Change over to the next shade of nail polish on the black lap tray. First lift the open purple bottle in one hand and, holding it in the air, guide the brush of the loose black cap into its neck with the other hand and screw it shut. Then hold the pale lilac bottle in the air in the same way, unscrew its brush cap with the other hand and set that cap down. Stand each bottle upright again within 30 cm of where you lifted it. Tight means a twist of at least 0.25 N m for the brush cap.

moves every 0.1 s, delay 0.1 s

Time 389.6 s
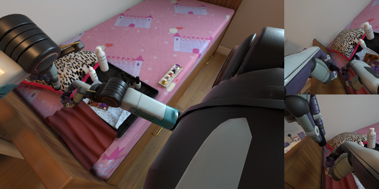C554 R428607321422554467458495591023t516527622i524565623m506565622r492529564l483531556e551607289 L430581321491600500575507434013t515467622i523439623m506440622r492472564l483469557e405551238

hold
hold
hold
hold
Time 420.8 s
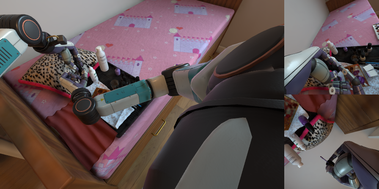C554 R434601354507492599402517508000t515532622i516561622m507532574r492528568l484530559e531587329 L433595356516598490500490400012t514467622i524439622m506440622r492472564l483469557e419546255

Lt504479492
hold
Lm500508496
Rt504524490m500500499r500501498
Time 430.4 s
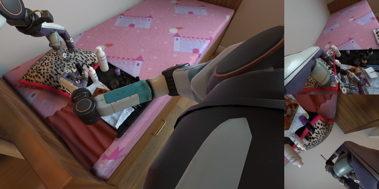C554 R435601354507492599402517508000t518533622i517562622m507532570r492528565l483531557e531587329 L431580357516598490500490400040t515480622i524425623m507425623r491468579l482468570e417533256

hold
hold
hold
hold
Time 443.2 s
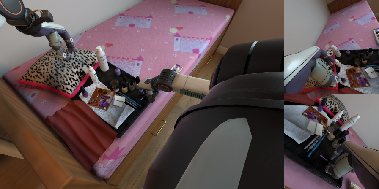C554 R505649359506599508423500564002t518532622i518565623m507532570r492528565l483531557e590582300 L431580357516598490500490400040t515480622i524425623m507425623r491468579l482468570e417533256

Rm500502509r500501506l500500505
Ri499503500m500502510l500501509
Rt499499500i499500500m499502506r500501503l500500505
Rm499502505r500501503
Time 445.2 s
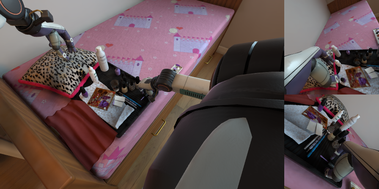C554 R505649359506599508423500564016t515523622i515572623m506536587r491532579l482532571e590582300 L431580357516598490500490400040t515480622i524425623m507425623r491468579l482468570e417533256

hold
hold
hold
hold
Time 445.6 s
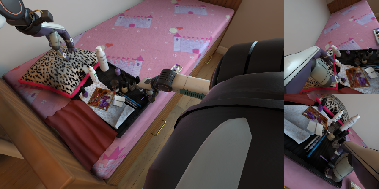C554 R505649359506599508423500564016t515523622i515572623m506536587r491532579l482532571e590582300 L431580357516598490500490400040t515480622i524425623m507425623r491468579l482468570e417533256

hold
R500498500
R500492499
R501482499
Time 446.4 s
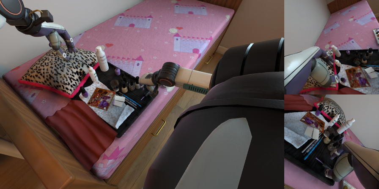C554 R506638358506599508423499564016t515523622i515572623m506536587r491532579l482532571e594577301 L431580357516598490500490400040t515480622i524425623m507425623r491468579l482468570e417533256

R506472495
R505477496
R503486497
R501495499
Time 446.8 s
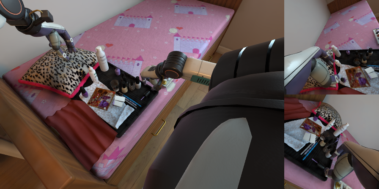C554 R508625356506599508423499564016t515523622i515572623m506536587r491532579l482532571e598571301 L431580357516598490500490400040t515480622i524425623m507425623r491468579l482468570e417533256

R500499500
hold
hold
hold
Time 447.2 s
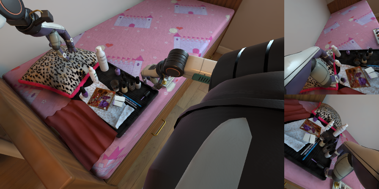C554 R508624355506599508423500564016t515523622i515572623m506536587r491532579l482532571e599571301 L431580357516598490500490400040t515480622i524425623m507425623r491468579l482468570e417533256

hold
hold
hold
hold
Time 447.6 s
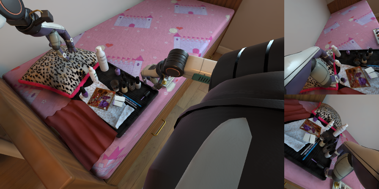C554 R508624355506599508423500564016t515523622i515572623m506536587r491532579l482532571e598571301 L431580357516598490500490400040t515480622i524425623m507425623r491468579l482468570e417533256

hold
hold
hold
hold
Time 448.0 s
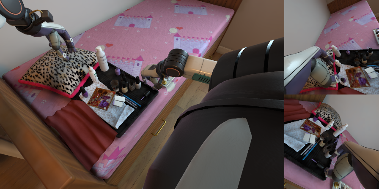C554 R508624355506599508423500564016t515523622i515572623m506536587r491532579l482532571e598571301 L431580357516598490500490400040t515480622i524425623m507425623r491468579l482468570e417533256

hold
hold
hold
hold
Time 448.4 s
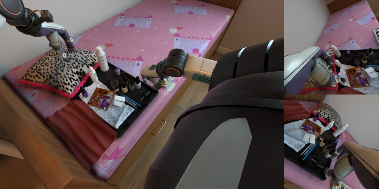C554 R508624355506599508423500564016t515523622i515572623m506536587r491532579l482532571e598571301 L431580357516598490500490400040t515480622i524425623m507425623r491468579l482468570e417533256

hold
hold
hold
hold
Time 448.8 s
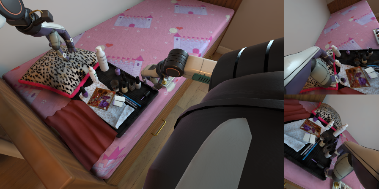C554 R508624355506599508423500564016t515523622i515572623m506536587r491532579l482532571e598571301 L431580357516598490500490400040t515480622i524425623m507425623r491468579l482468570e417533256

hold
hold
hold
hold
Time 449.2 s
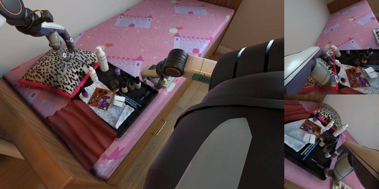C554 R508624355506599508423500564016t515523622i515572623m506536587r491532579l482532571e598571301 L431580357516598490500490400040t515480622i524425623m507425623r491468579l482468570e417533256

hold
hold
hold
hold
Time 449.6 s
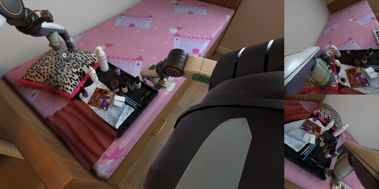C554 R508624355506599508423500564016t515523622i515572623m506536587r491532579l482532571e598571301 L431580357516598490500490400040t515480622i524425623m507425623r491468579l482468570e417533256

hold
hold
hold
hold
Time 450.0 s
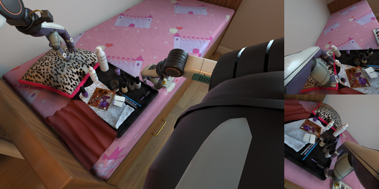C554 R508624355506599508423500564016t515523622i515572623m506536587r491532579l482532571e598571301 L431580357516598490500490400040t515480622i524425623m507425623r491468579l482468570e417533256

hold
hold
hold
hold
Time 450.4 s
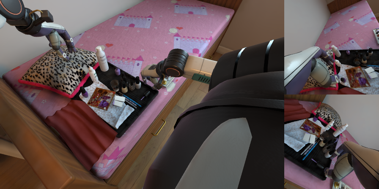C554 R508624355506599508423500564016t515523622i515572623m506536587r491532579l482532571e598571301 L431580357516598490500490400040t515480622i524425623m507425623r491468579l482468570e417533256

hold
hold
hold
hold
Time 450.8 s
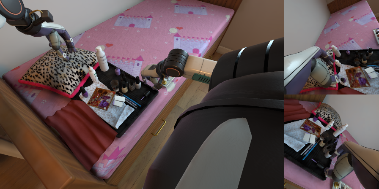C554 R508624355506599508423500564016t515523622i515572623m506536587r491532579l482532571e598571301 L431580357516598490500490400040t515480622i524425623m507425623r491468579l482468570e417533256

hold
hold
hold
hold
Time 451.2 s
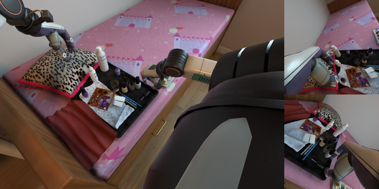C554 R508624355506599508423500564016t515523622i515572623m506536587r491532579l482532571e598571301 L431580357516598490500490400040t515480622i524425623m507425623r491468579l482468570e417533256

hold
hold
hold
hold
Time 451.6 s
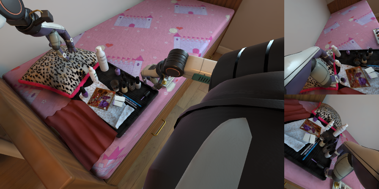C554 R508624355506599508423500564016t515523622i515572623m506536587r491532579l482532571e598571301 L431580357516598490500490400040t515480622i524425623m507425623r491468579l482468570e417533256

hold
hold
hold
hold
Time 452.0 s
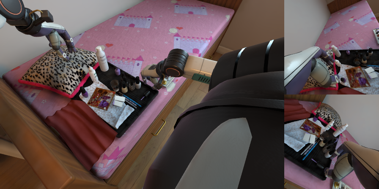C554 R508624355506599508423500564016t515523622i515572623m506536587r491532579l482532571e598571301 L431580357516598490500490400040t515480622i524425623m507425623r491468579l482468570e417533256

hold
hold
hold
hold
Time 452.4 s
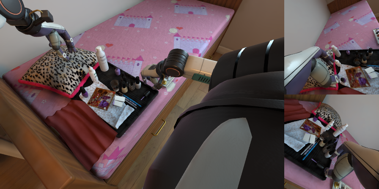C554 R508624355506599508423500564016t515523622i515572623m506536587r491532579l482532571e598571301 L431580357516598490500490400040t515480622i524425623m507425623r491468579l482468570e417533256

hold
hold
hold
hold
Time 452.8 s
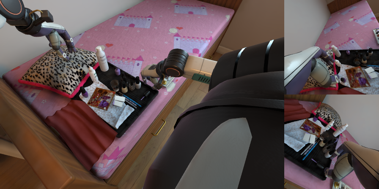C554 R508624355506599508423500564016t515523622i515572623m506536587r491532579l482532571e598571301 L431580357516598490500490400040t515480622i524425623m507425623r491468579l482468570e417533256

hold
hold
hold
hold
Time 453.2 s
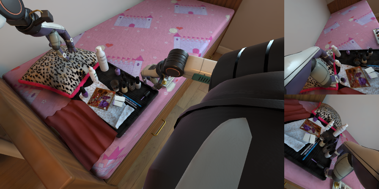C554 R508624355506599508423500564016t515523622i515572623m506536587r491532579l482532571e598571301 L431580357516598490500490400040t515480622i524425623m507425623r491468579l482468570e417533256

hold
hold
hold
hold
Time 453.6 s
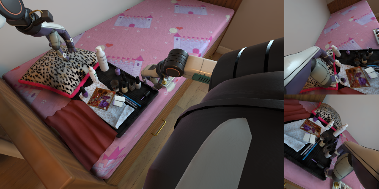C554 R508624355506599508423500564016t515523622i515572623m506536587r491532579l482532571e598571301 L431580357516598490500490400040t515480622i524425623m507425623r491468579l482468570e417533256

hold
hold
hold
hold
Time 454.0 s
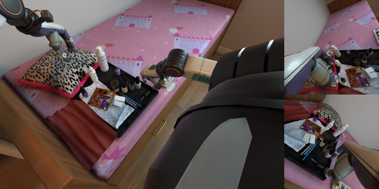C554 R508624355506599508423500564016t515523622i515572623m506536587r491532579l482532571e598571301 L431580357516598490500490400040t515480622i524425623m507425623r491468579l482468570e417533256

hold
hold
hold
hold
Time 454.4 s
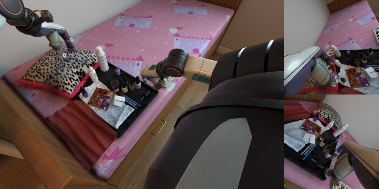C554 R508624355506599508423500564016t515523622i515572623m506536587r491532579l482532571e598571301 L431580357516598490500490400040t515480622i524425623m507425623r491468579l482468570e417533256

done
